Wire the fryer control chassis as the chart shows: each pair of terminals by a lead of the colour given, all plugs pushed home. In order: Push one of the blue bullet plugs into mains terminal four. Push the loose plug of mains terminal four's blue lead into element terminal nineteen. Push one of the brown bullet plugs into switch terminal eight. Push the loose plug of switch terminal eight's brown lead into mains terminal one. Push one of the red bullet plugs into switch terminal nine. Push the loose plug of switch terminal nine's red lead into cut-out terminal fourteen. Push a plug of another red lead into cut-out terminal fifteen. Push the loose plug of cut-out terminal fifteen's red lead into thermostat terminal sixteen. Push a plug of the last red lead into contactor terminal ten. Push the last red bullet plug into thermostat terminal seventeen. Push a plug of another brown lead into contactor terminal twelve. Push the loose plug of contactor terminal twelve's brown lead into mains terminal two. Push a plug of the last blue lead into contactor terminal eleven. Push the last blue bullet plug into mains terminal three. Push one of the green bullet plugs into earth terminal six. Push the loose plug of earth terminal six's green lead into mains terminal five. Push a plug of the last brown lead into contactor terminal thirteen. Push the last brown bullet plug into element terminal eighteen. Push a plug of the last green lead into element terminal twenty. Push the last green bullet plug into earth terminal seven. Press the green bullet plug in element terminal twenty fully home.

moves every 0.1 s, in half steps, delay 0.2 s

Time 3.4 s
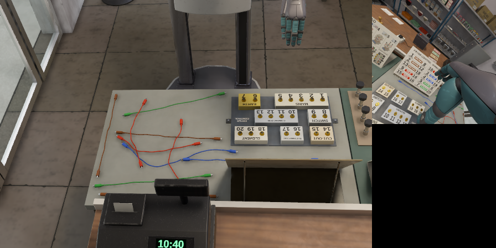C550 R564755548499600500486500401093t515490622i521603619m504603623r487605620l472601599e552715596

Rr503468462l507459471
Rl504481475
Rm500498495l502494490
Rm500499498r500499497l502499497
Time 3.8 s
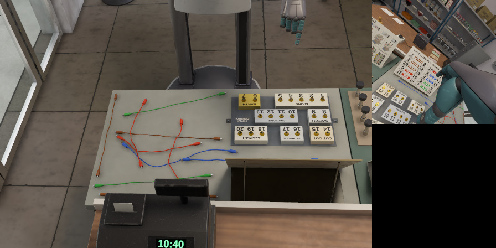C550 R564755548499600500486500401066t515490622i516603619m506539591r490535588l479539586e552715596

Rr500499498l502499497 B504496500
B512488500
B521479500
Rl502500498 B529470500
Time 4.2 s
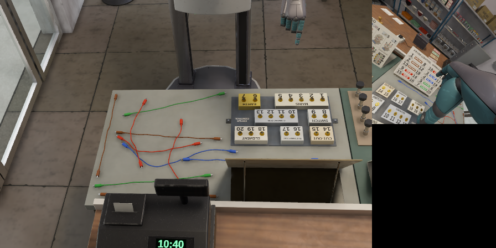C550 R564755548499600500486500401065t515490622i515603619m506537587r491532580l480534575e551715595

B536463500
Rl501500498 B540460500
Rl501500499 B542458500
B541458500
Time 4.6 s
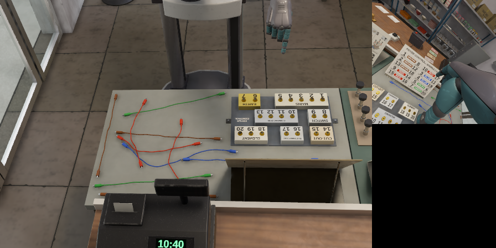C550 R549755537499600500486500401065t515490622i515603619m506536587r491531579l481533572e537715584

B538461500
B534466500
B527473500
B517482500
